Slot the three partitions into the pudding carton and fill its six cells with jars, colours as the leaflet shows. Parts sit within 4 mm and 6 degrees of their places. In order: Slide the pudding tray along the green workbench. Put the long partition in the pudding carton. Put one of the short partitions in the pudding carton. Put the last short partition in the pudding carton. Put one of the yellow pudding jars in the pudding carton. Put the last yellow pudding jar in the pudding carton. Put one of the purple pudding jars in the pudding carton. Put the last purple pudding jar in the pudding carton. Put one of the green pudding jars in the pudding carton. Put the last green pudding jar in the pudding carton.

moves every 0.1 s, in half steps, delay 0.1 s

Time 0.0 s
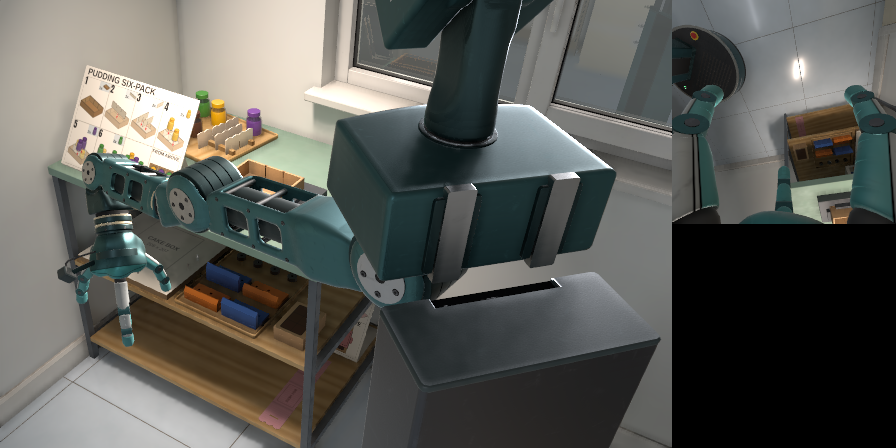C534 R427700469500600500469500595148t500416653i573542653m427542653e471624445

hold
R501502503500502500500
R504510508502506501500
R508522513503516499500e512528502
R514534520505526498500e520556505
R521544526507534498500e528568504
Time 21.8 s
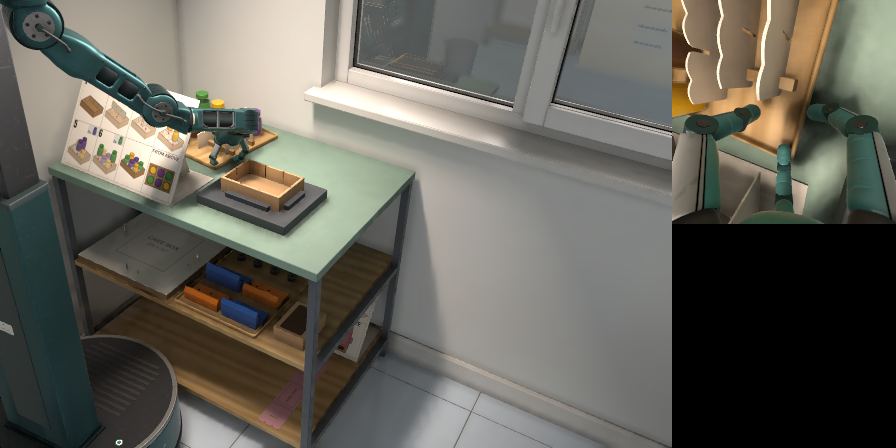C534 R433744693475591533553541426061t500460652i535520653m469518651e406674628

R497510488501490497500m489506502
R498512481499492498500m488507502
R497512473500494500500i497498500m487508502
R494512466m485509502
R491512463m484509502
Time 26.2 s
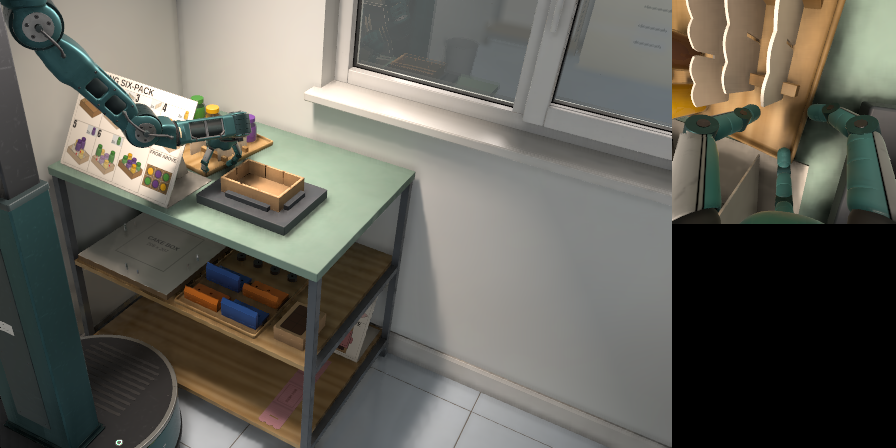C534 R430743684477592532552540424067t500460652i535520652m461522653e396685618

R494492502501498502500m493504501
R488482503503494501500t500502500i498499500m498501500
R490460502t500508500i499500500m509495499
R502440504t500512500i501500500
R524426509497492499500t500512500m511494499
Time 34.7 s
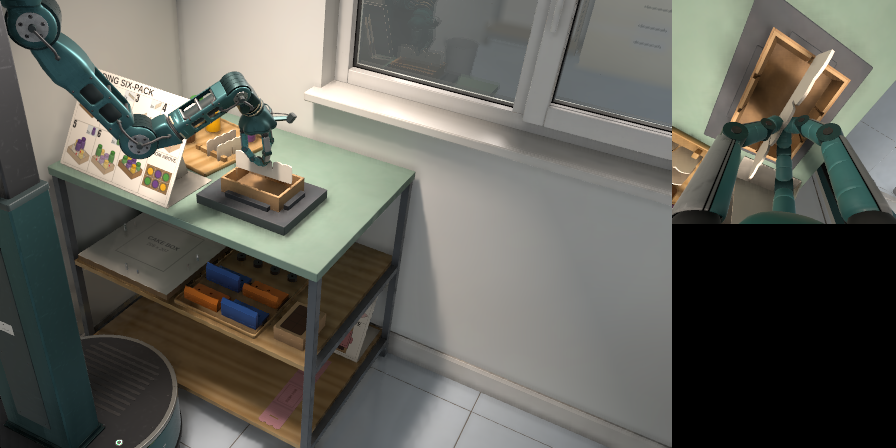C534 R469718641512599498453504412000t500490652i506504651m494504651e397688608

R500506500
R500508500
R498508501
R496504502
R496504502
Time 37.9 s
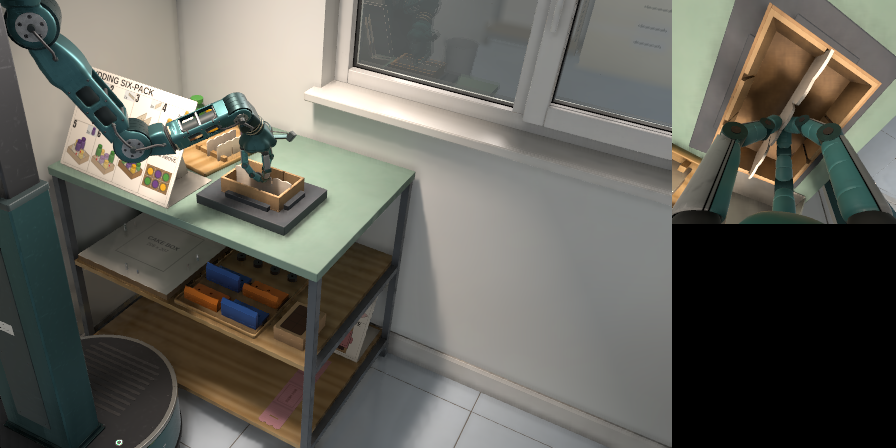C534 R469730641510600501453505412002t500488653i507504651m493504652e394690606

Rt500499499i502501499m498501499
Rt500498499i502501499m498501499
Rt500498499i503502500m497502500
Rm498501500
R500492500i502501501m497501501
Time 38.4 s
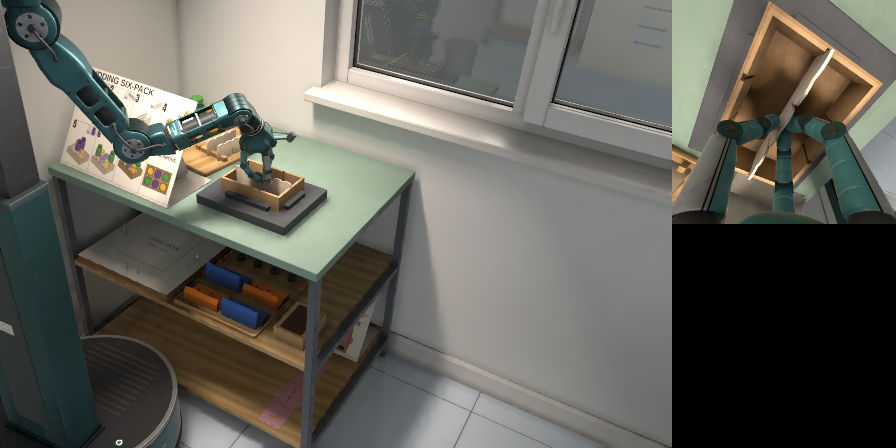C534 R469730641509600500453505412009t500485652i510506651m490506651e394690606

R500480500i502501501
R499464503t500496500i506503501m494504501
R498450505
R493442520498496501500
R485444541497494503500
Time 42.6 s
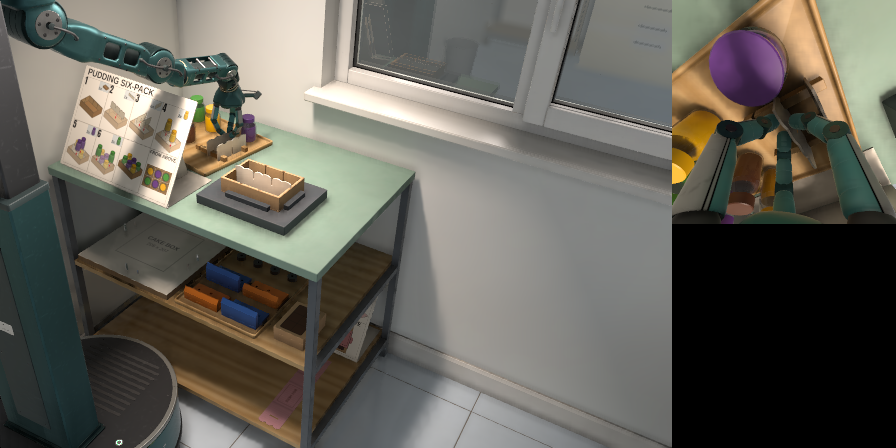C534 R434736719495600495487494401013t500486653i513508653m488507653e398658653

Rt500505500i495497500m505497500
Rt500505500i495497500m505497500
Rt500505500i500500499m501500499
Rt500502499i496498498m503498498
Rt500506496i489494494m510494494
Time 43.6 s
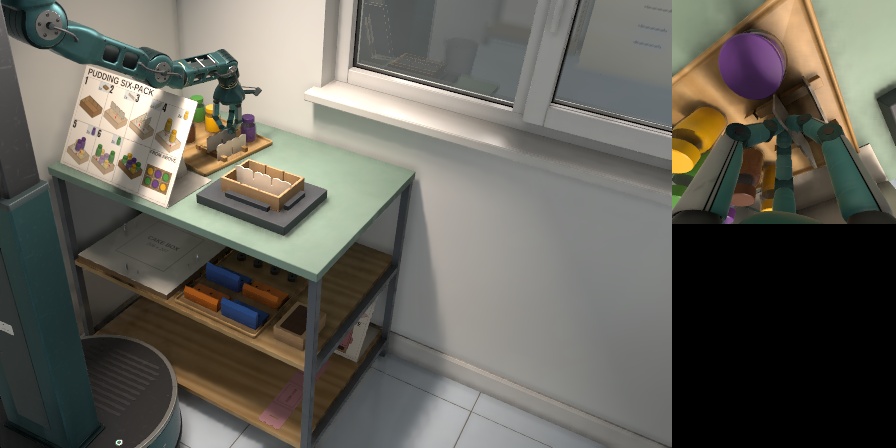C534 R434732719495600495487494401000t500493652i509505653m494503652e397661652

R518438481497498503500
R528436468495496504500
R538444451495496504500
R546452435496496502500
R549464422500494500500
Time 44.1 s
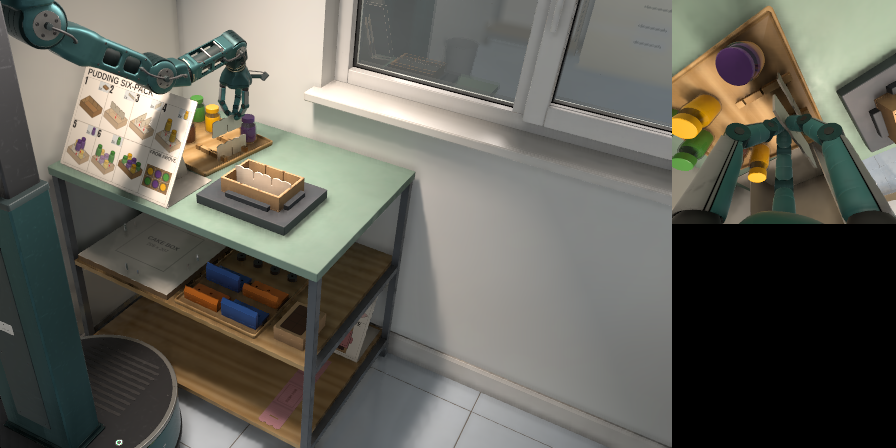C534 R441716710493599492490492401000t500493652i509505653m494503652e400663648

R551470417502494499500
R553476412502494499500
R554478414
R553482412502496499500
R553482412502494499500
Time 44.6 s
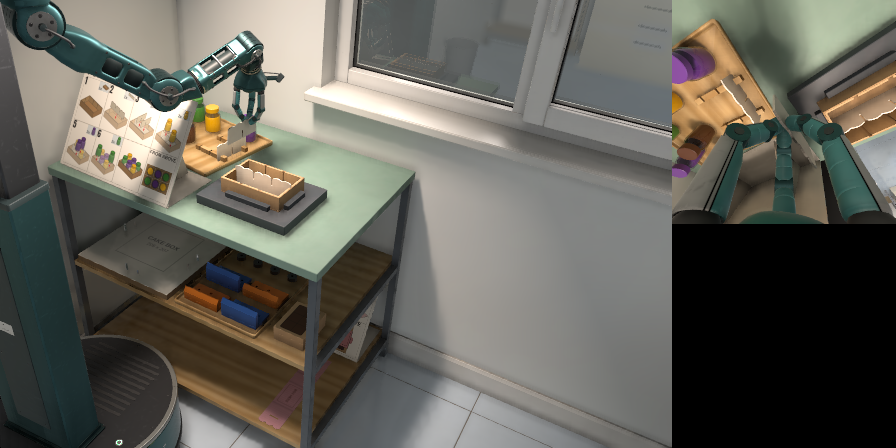C534 R456709686495600494495494400000t500493652i509505653m494503652e406668635

R553484412502494499500
R553486412503496497500
R553488412503496497500
R552492412501494497500
R548500419501494497500
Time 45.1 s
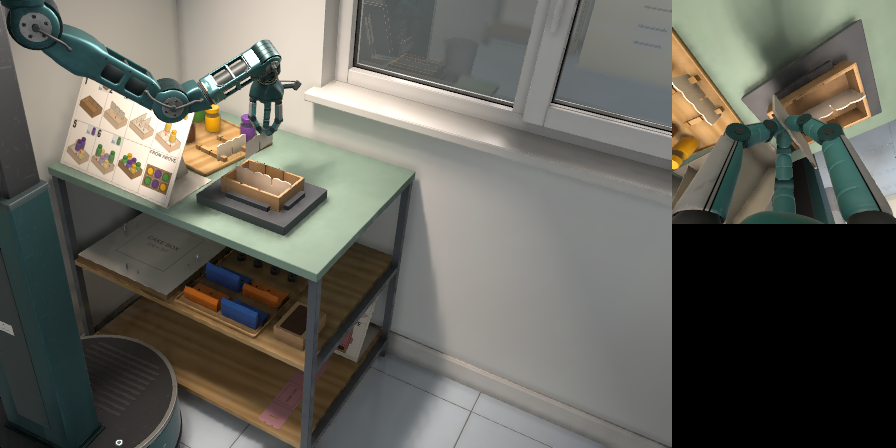C534 R471705662498600497500497400000t500493652i509505653m494503652e414669622

R542512430504496498500
R532522447502498499500
R519528463
R509526481499500498500
R504520494
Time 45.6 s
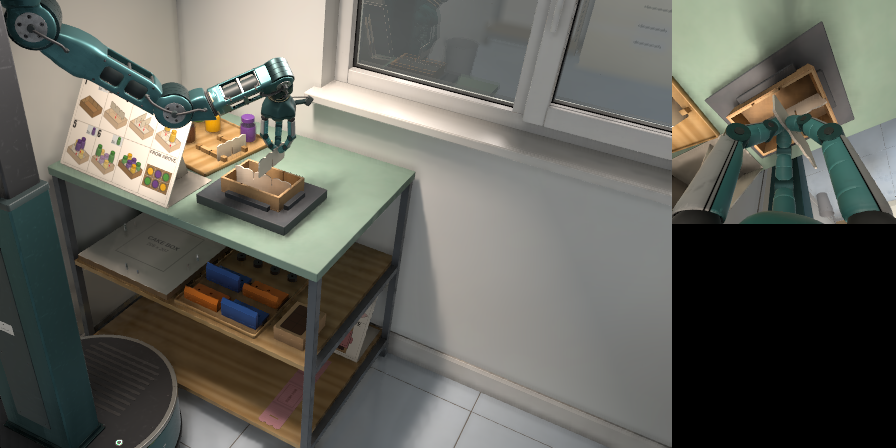C534 R479710646499600499503499400000t500493652i509505653m494503652e419668612

hold
R500502500
hold
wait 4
R500502500499500498500
R497506499495500493500
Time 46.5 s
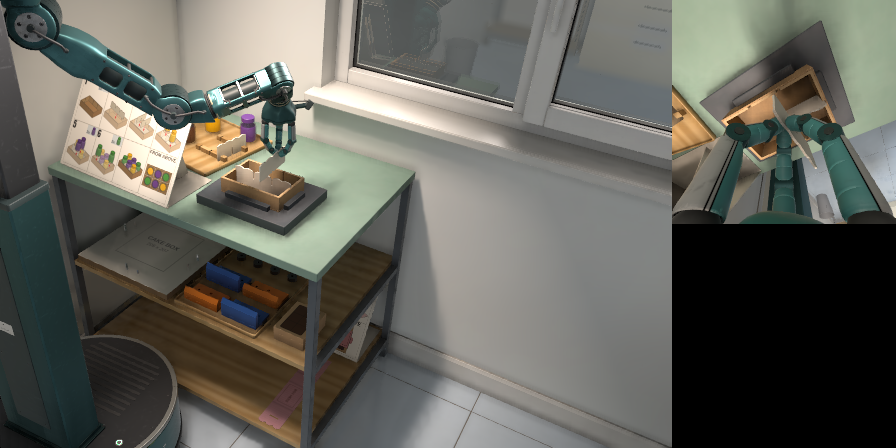C534 R480712646500600498503498400000t500493652i509505653m494503652e418669612

R497510499494500492500
R498512501
R498512501
R500512500
R500512500
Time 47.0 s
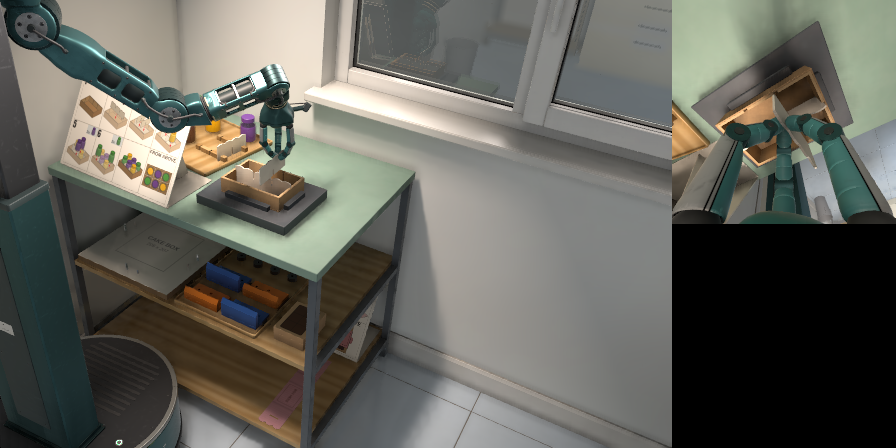C534 R479715646504600496503496400000t500493652i509505653m494503652e416671612

R500510500
R500510500
R500506500
R500506500
R500506500
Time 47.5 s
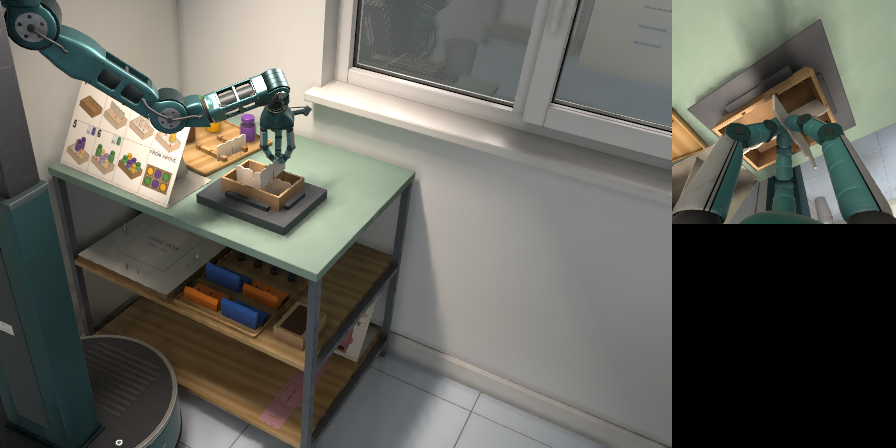C534 R480717646504600496503496400000t500493652i509505653m494503652e416671612

R497506499
R497504497
R498504496
R499506498
R500508500498500501500
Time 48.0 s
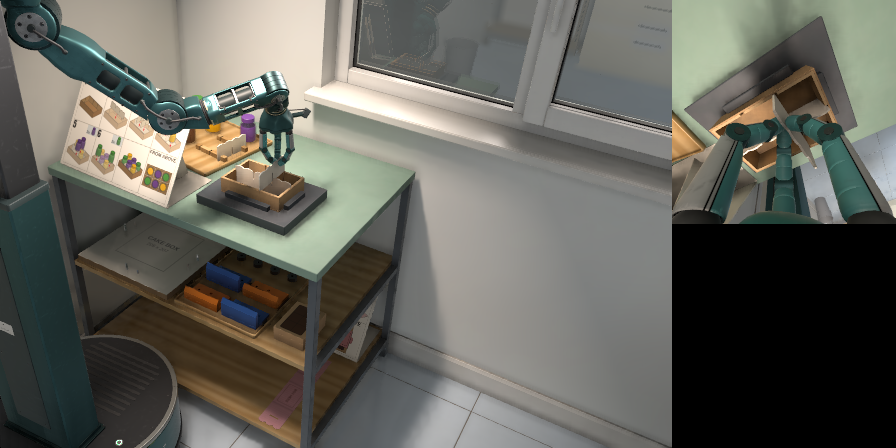C534 R479718645504600496503496400000t500493652i509505653m494503652e415672612

R501508502494500502500
R502508504494500502500
R502512504495500504500
R501512502495500504500
R501510502
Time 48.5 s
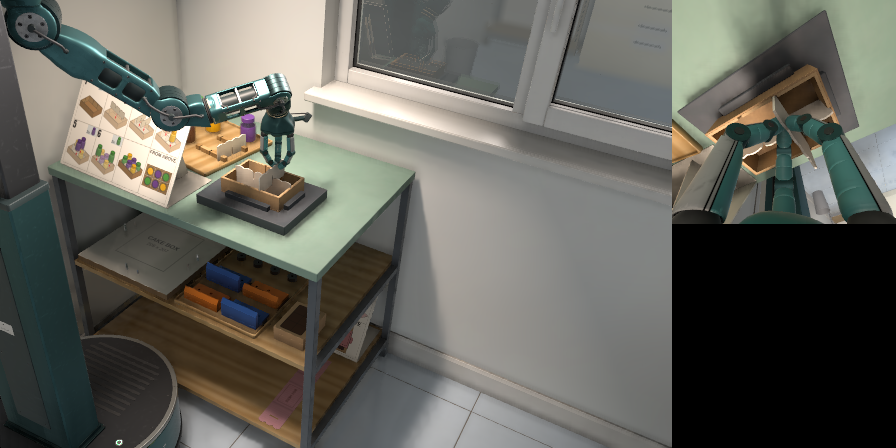C534 R479721646501600491503491400000t500493652i509505653m494503652e416670613

R500508500
R500504500
hold
hold
R500506500
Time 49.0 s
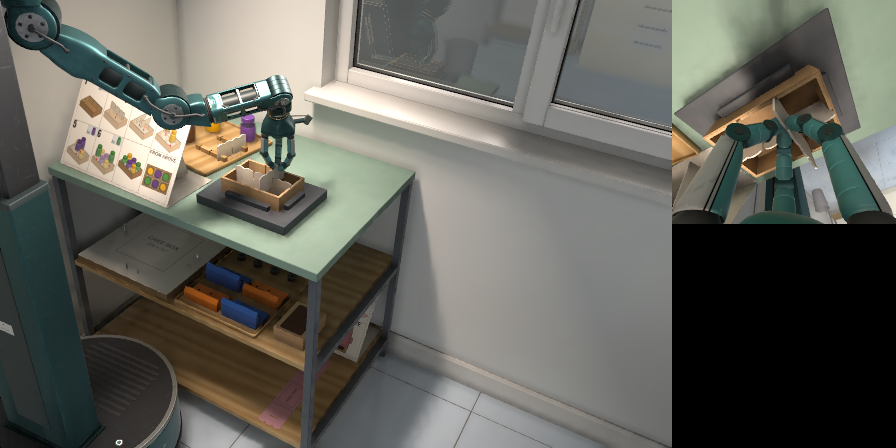C534 R479723646501600491503491400000t500493652i509505653m494503652e417670614

R500512500
R500516500499500498500
R500516500
R500516500
R500514500
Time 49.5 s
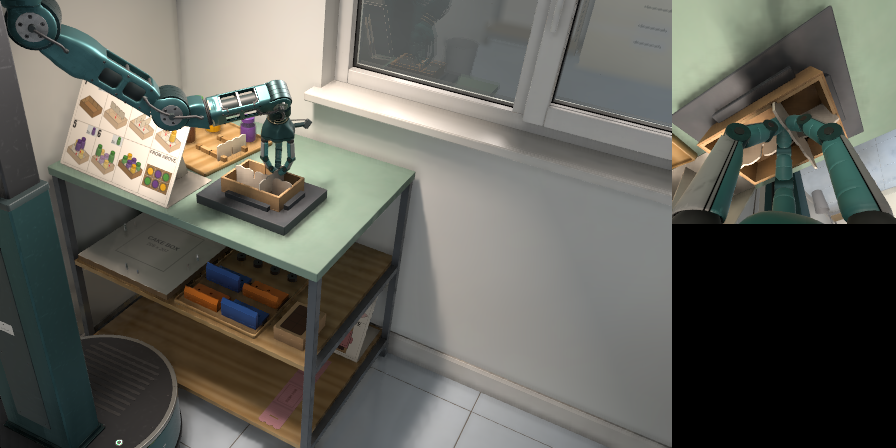C534 R479726646501600490503490401000t500493652i509505653m494503652e416670614

R500512500
R500510500
R500506500
hold
hold
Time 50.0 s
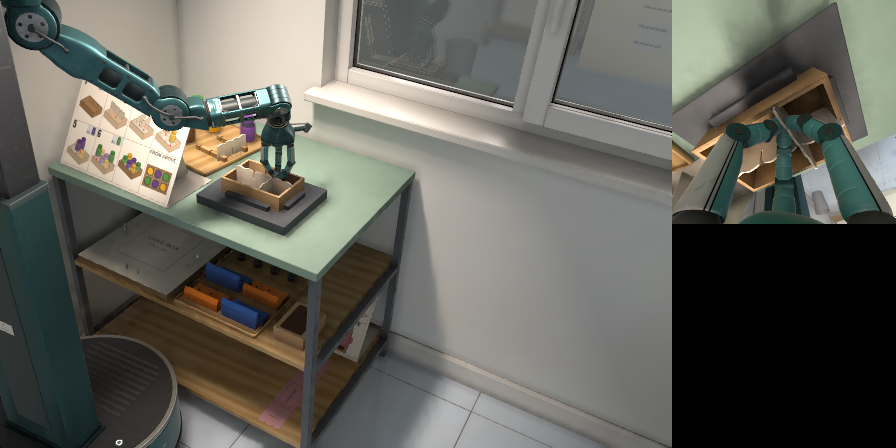C534 R479729646501600490503490400000t500493652i509505653m494503652e416670614

Rt500511493i481489488m516491489
Rt500504497i490494494m507496495
Rt500495500i500500498m497502499
Rt500492501i504502500m493504501
Rt500492501i504502499m492504501
Rt500495501m493504502
Rt500499500i501501500m498501500
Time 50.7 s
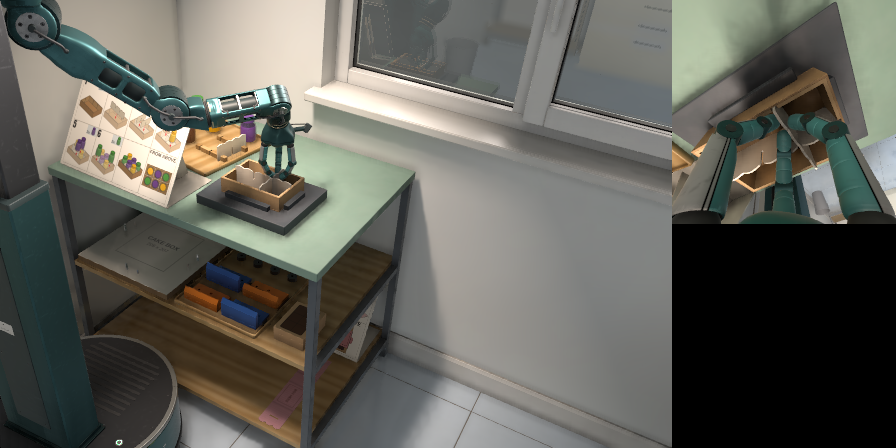C534 R479729646501600490503490401013t500485652i513507652m488507652e416670614

hold
Rt500501500
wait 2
R500496500
R500486500e498486501
R500470500e498468501
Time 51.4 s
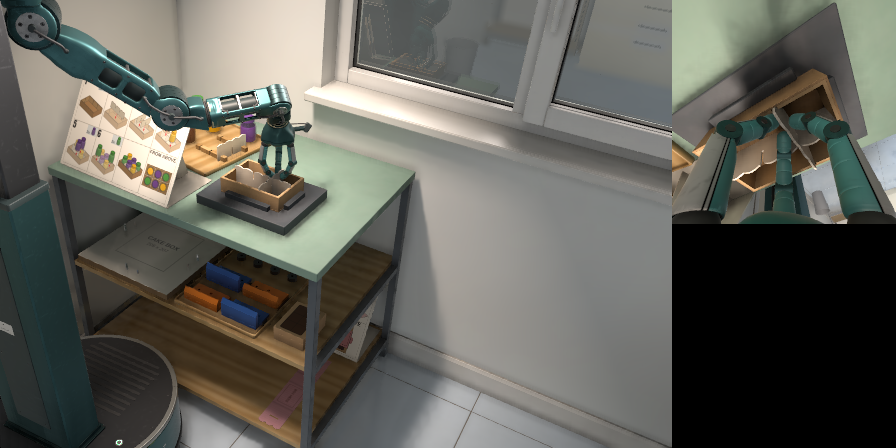C534 R479728646501600490503490400014t500485652i514508652m487508652e416670614

R500456500e500458500
R497448499e500458500
R498450501e500458500
R500456500e501458502
R500460500e501460502
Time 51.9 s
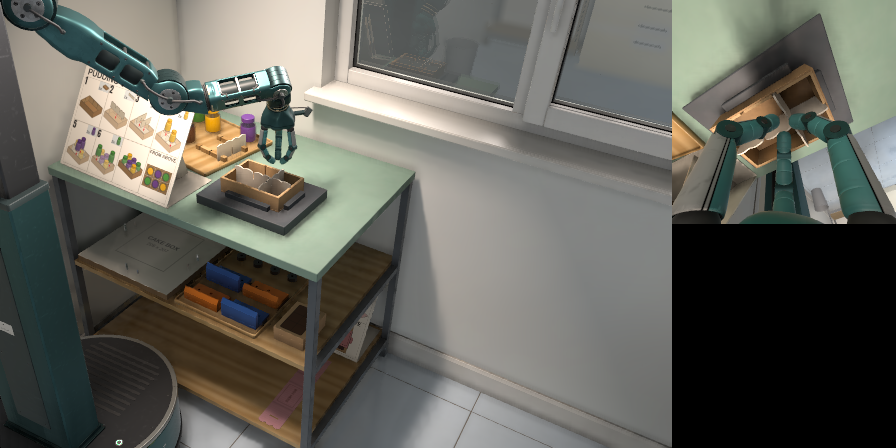C534 R479716646501600490503490400014t500485652i514508652m487508652e416660613

R500462500e500460500
R500462500e500460500
R500460500e501460502
R500464500e500460500
R500476500e500464500
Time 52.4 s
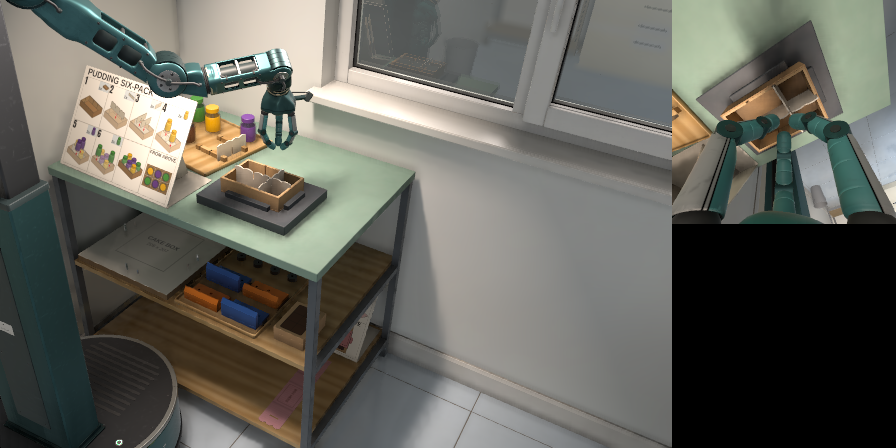C534 R479705646501600490503490400014t500485652i514508652m487508652e416649614

hold
hold
hold
hold
R497488503500502500500t500498500i501501500m499501500
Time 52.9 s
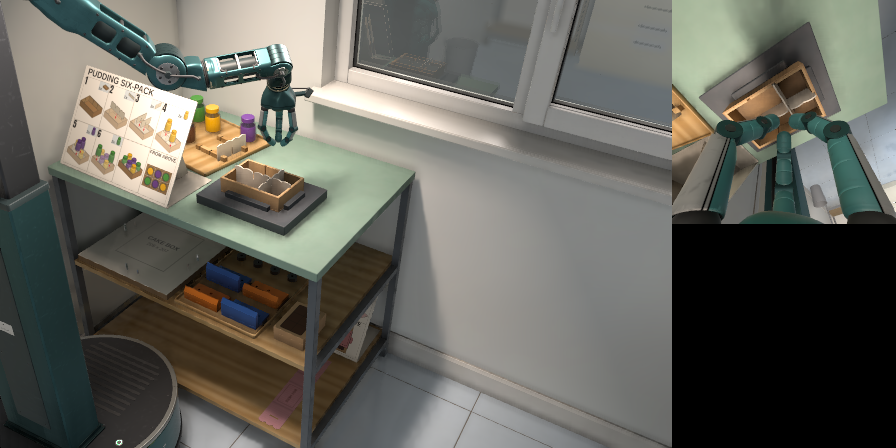C534 R479703646501600490503490401014t500485652i514508652m487508652e416644613

R491476508t500495500i503502500m496502500
R477470523500502500500t500496500
R464474542501504502500
R449488559501504502500
R440500567501506502500
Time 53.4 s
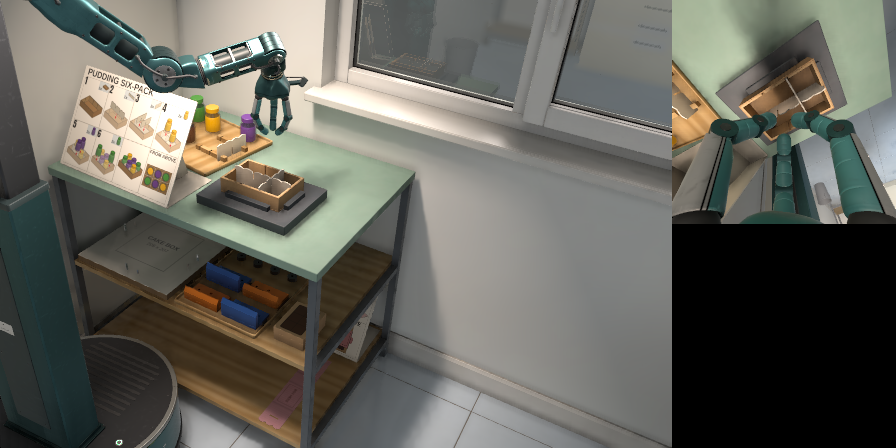C534 R474697653501600491500491400022t500481652i516510652m483510652e413647616

R435512572501506502500
R435518572501506502500
R435520572501506502500
R436522573503506501500
R436524573503506503500
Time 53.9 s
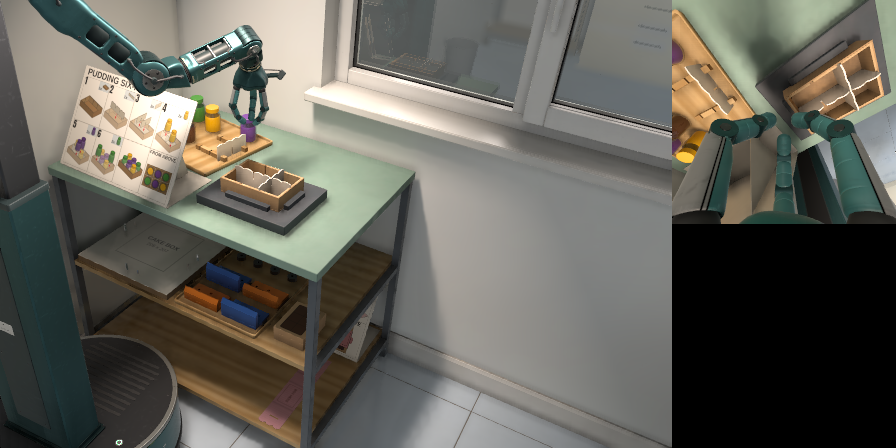C534 R456701672499600492495492401022t500481652i517510652m483510652e402653623

R437526571502506504500
R436530569501506502500
R440536567503506501500
R447540560503506501500
R457542547
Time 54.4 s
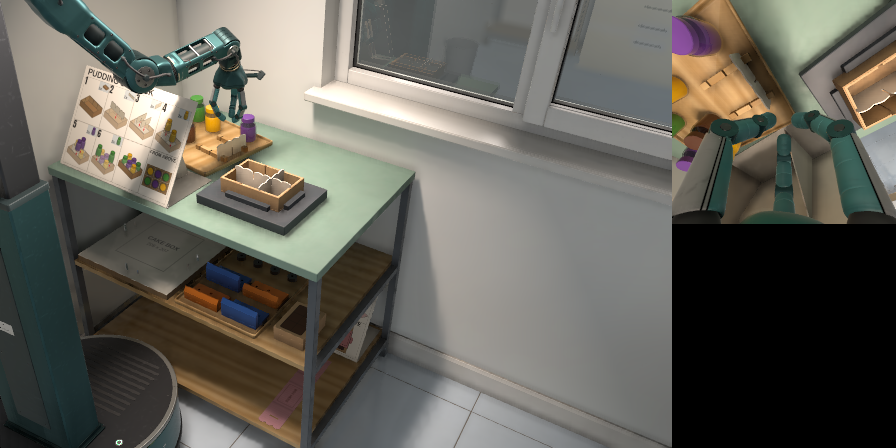C534 R439710692496600493489493401022t500481652i517510652m483510652e393656631

R470540532503504501500
R481536521
R491528510
R497518503
R498508501
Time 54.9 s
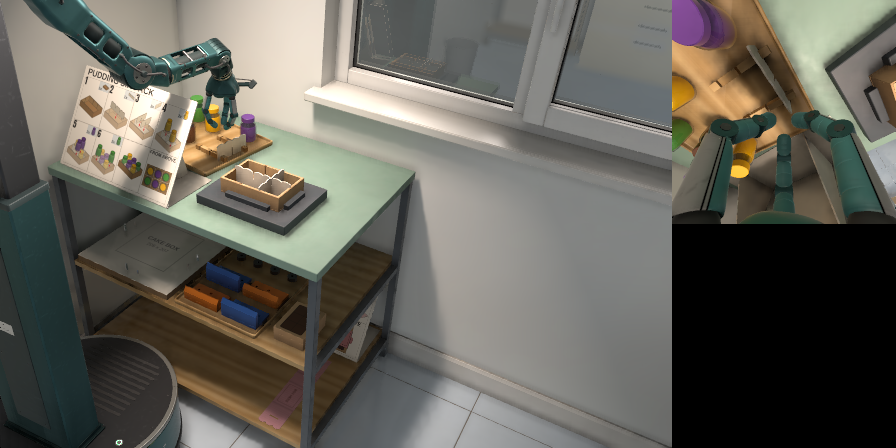C534 R433720698495600494487493401022t500481652i517510652m483510652e390655635

hold
R500500500
hold
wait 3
R500512500
R501528502
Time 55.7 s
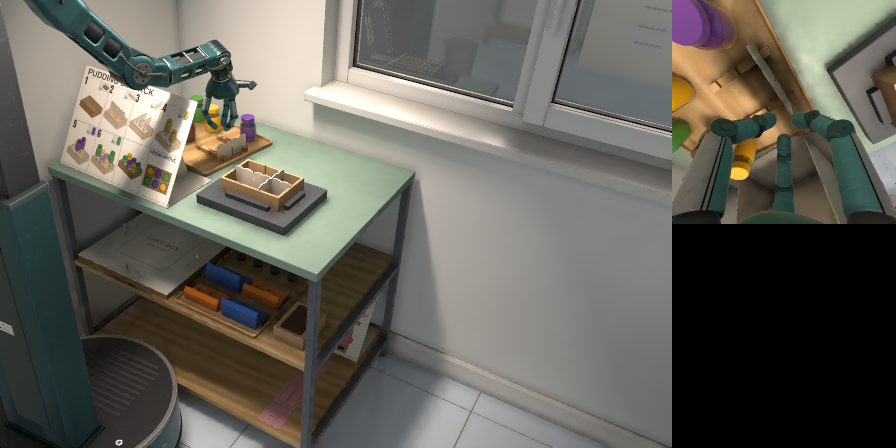C534 R433720699496600494487494401022t500481652i517510652m483510652e390655635

R501540502
R501548502
R500550500502498499500
R500546500t500502500i498499500m502499500
R502534499t500505500i496498500m504498500
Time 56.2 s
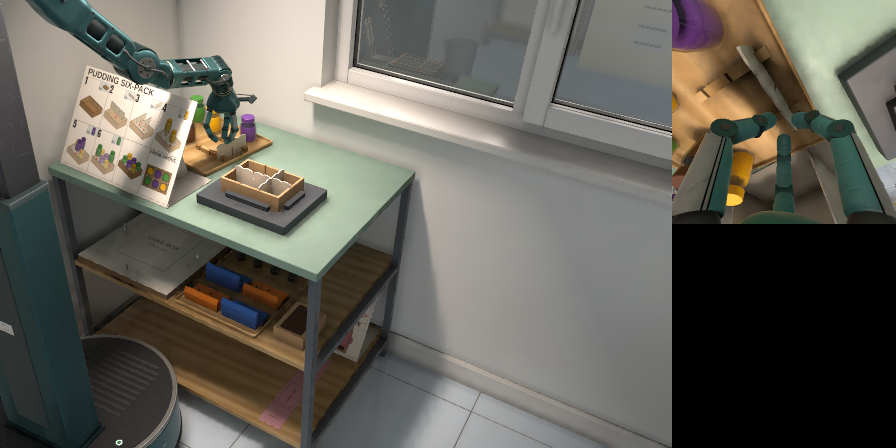C534 R433733699495600494488494401022t500481652i517510652m483510652e392652637

R502520499i496498500
R500510500t500505500i496497500m504498500
Rt500505500i496497500m504498500
Rt500505500i495497500m504498500
Rt500505500i495497500m504498500
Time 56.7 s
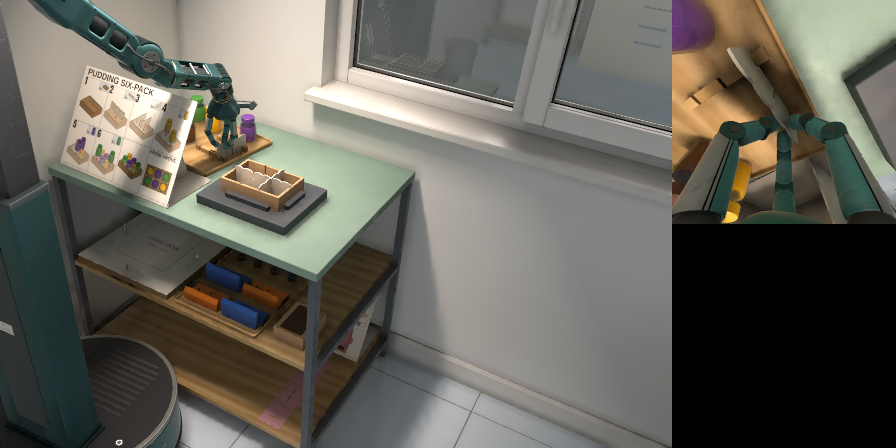C534 R433737699496600495488494401009t500488652i511506653m488507652e394649640

Rt500499500i499500500m504498500
Rt500499500i500500499m505497500
Rm505497500
Rt500501500i497498499m502499499
Rt500507497i490494495m508496495
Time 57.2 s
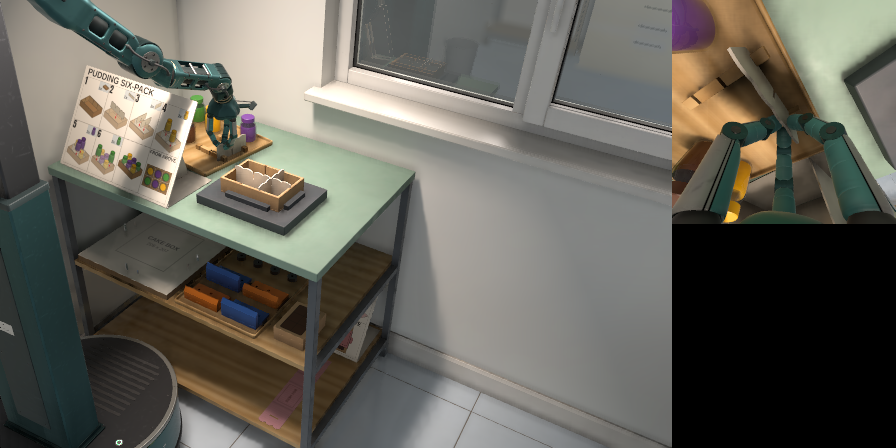C534 R433737699496600495488494401005t500489653i511507653m493504654e394649639

Rt500512494i483490490m514492490
Rt500515491i479488486m518489486
Rt500513492
Rt500512493
Rm517490488
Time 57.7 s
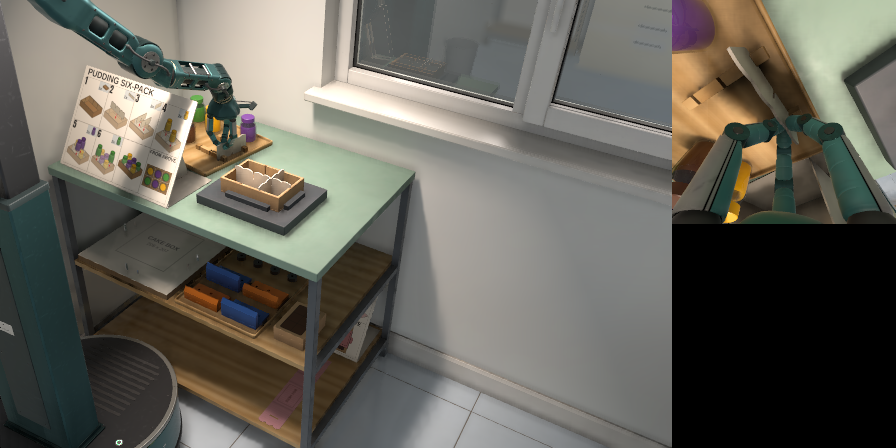C534 R433737699496600495488494401000t500493651i509505653m494503651e394649639

hold
R500498500
R500486500
R500472500
R500456496
R505446487498500501500
R514440466498498501500
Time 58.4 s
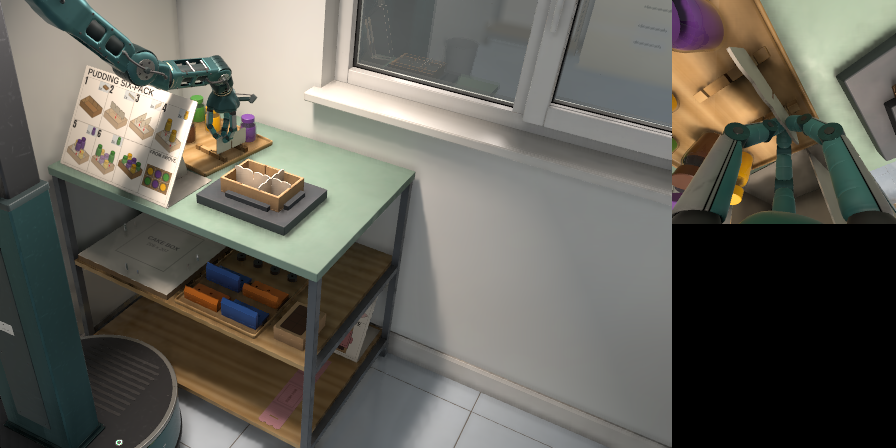C534 R433729698496600495488494401000t500493651i509505653m494503651e391653636

R524438444498496501500
R531446426496494502500
R536454417496494502500
R538462412497494503500
R539468409497492503500
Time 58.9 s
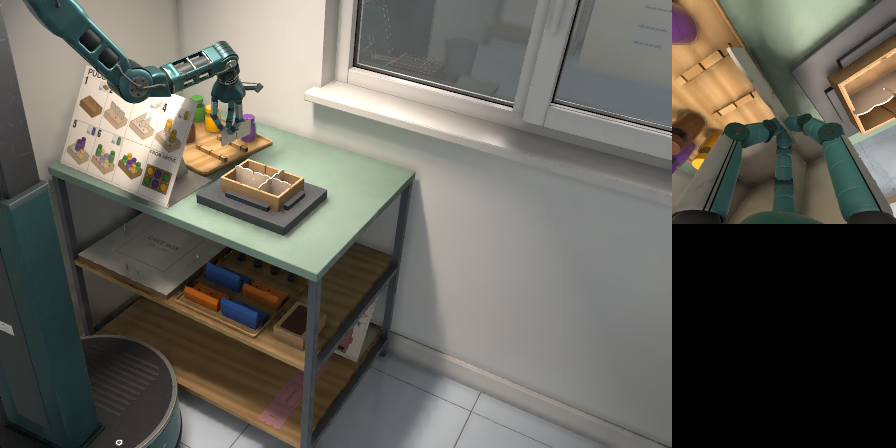C534 R441714680496600493492493401000t500493651i509505653m494503651e391660626

R538472407496492502500
R539472409496494502500
R541476408496494502500
R541480408496492502500
R535488415496494502500
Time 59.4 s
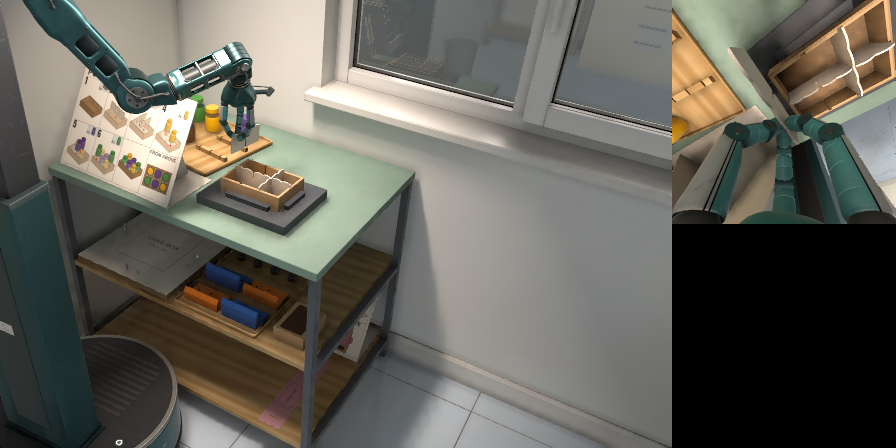C534 R451707655495599491498491400000t500493651i509505653m494503651e395661615

R531500426497494503500
R524516444
R516524462498498501500
R508524479
R505518491
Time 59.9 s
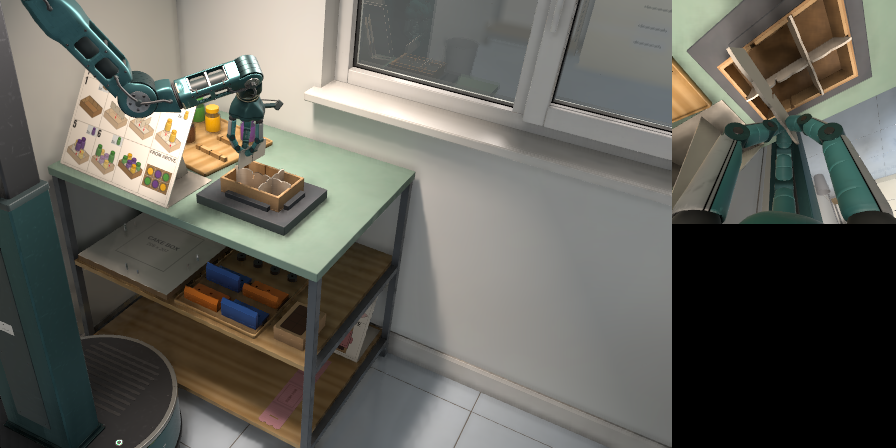C534 R458710639494599489503489401000t500493651i509505653m494503651e400660608

R501510497
hold
hold
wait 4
R498502501499498498500
R498506501498498494500
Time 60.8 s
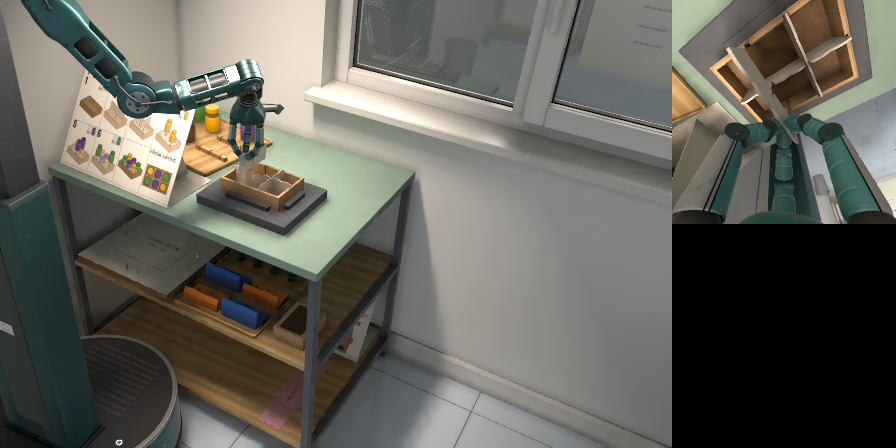C534 R458711638494599489503489401000t500493651i509505653m494503651e400660607

R499508503497500493500
R499508503499500494500
R498508501500500496500
R499510498
R500510500499500498500
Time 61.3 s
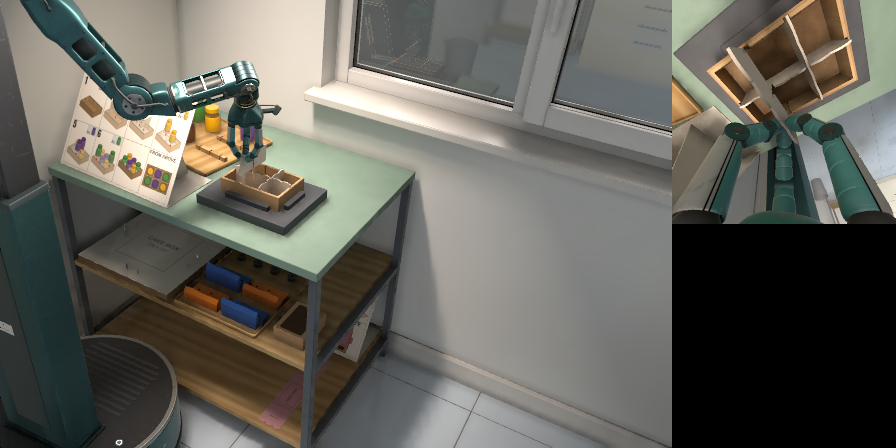C534 R458713638499599488503488401000t500493651i509505653m494503651e397662607

R500512500
R500512500
R500512500
R500508500
R498506501
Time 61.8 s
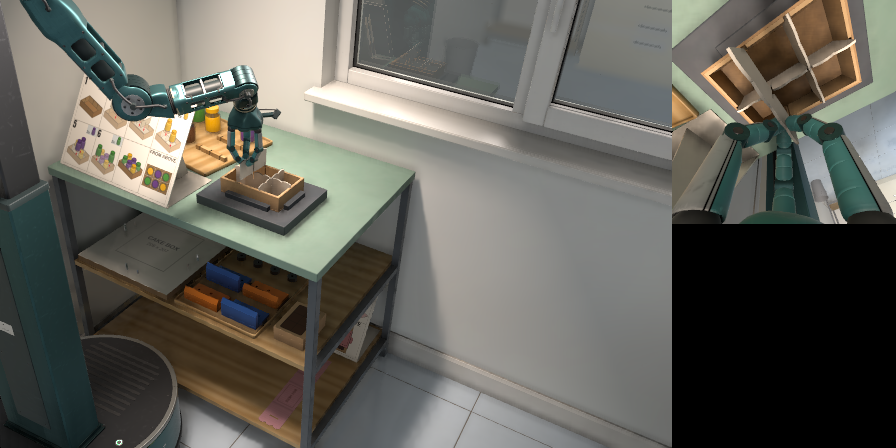C534 R458717638500599487503487401000t500493651i509505653m494503651e396662607

R500506500
R500508500
R501506502
R502504504
R502502504
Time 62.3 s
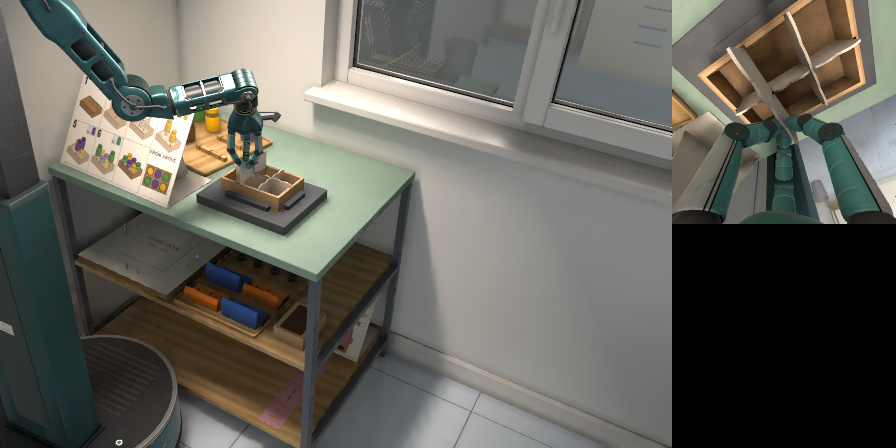C534 R458718638500599487503487401000t500493651i509505653m494503651e396662607

R501504502
R500508500502500499500
R499510498504500498500
R498510496506500498500
R498510496507500497500
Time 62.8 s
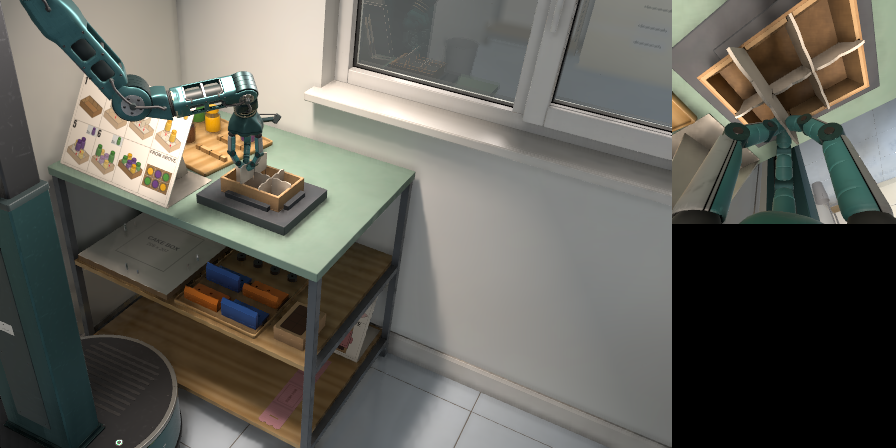C534 R458720639500599488503488401000t500493651i509505653m494503651e396663607

R497510497505500496500
R499510498
R500510500
hold
hold
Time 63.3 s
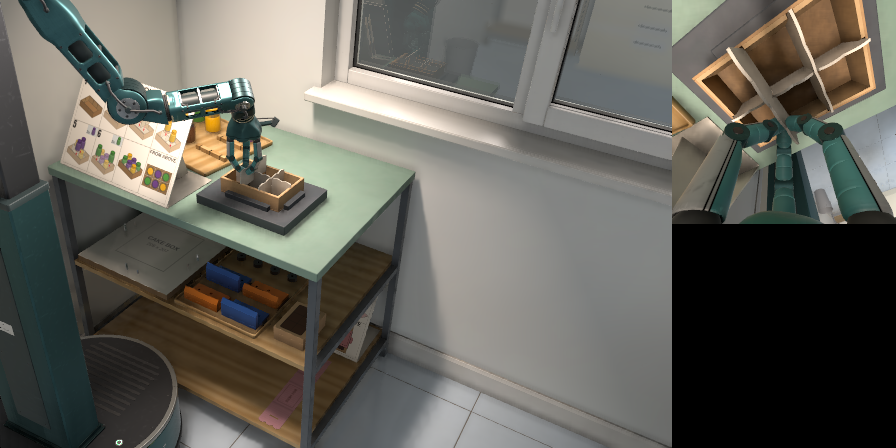C534 R458723638502600492502492400000t500493651i509505653m494503651e394664606

hold
R500506500
R500512500503500501500
R500516500
R500516500
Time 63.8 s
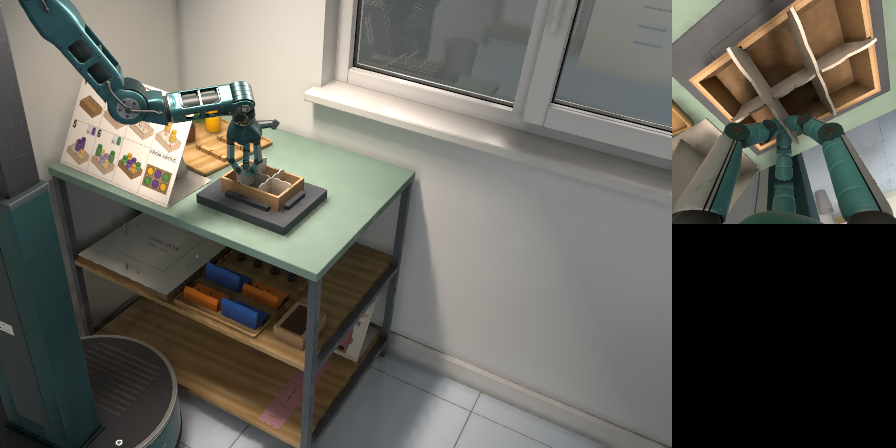C534 R458725638502600493502493400000t500493651i509505653m494503651e394664606

R500516500
R498516501
R500512500
R500510500
R500506500
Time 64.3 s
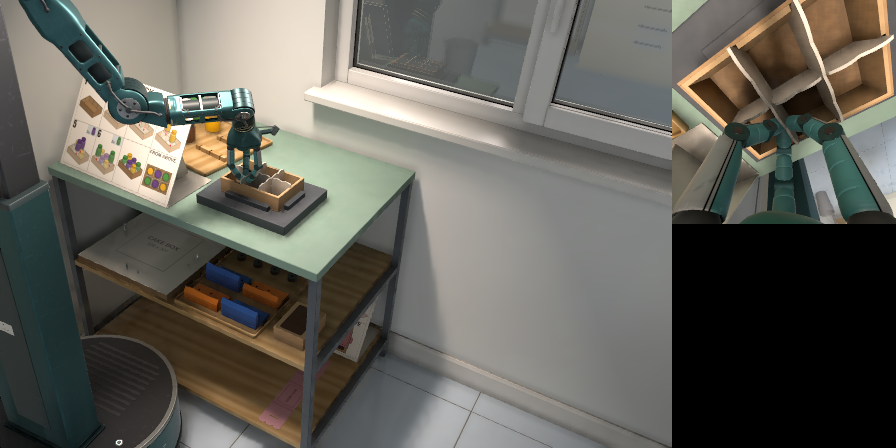C534 R458729638502600493502493400000t500493651i509505653m494503651e394664606

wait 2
Rt500510494i482490488m515491489
Rt500503498i490494494m506496495
Rt500495501i500500499m496502500
Rt500492502i504502500m493504501
Rt500492502i504502500m493504502
Rm493504502
